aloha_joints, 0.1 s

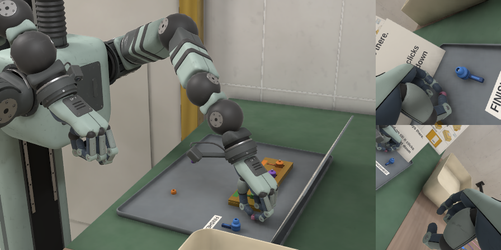R joints 162 60 50 116 74 -11 -37, 455 -308 175, 1 1 -100, 100 0 1, 10, tips 14 23 90, 14 56 92, 6 36 62, -8 34 55. L joints 118 -15 40 59 34 -16 -16, 634 -73 10, 0 0 -100, -96 27 0, 1, tips 14 -29 91, 15 -48 91, 5 -36 59, -9 -34 53. Torso joints 519. Base. Camera 1019 -879 549, -52 78 -36, 84 55 -1
[2.051, -0.253, 0.703, 1.026, 0.592, -0.274, -0.285, 0.01, 0.014, -0.029, 0.091, 0.015, -0.048, 0.091, 0.005, -0.036, 0.059, -0.009, -0.034, 0.053, 2.829, 1.040, 0.869, 2.030, 1.288, -0.189, -0.653, 0.13, 0.014, 0.023, 0.090, 0.014, 0.056, 0.092, 0.006, 0.036, 0.062, -0.008, 0.034, 0.055, 0.519, 0.000, 0.000, 0.000]

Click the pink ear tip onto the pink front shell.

[2.060, -0.255, 0.704, 1.019, 0.595, -0.288, -0.287, 0.00, 0.015, -0.030, 0.090, 0.015, -0.047, 0.091, 0.005, -0.036, 0.059, -0.008, -0.034, 0.053, 2.829, 1.039, 0.869, 2.030, 1.287, -0.189, -0.653, 0.13, 0.014, 0.023, 0.090, 0.014, 0.056, 0.091, 0.006, 0.036, 0.061, -0.008, 0.034, 0.055, 0.519, 0.000, 0.000, 0.000]
